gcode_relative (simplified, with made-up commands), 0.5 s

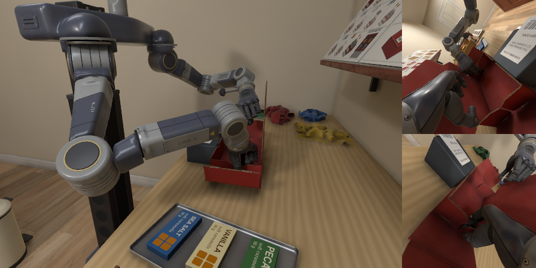R 476 -112 31, 22 0 -98, -1 100 0, 0, tips 15 39 124, 24 50 124, 7 50 124, -10 43 56, -22 41 51. L 476 83 126, 35 -27 -90, 9 96 -25, 31, tips 17 -15 107, 16 -78 107, 6 -44 74, -10 -40 66, -21 -39 60. Base. Camera 525 -714 378, -27 90 -34, 96 28 -1

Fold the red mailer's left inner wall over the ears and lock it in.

T2 G91 G1 X-34.9 Y93.9 Z33.1 A5.3 B18.7 C1.4 S30.6
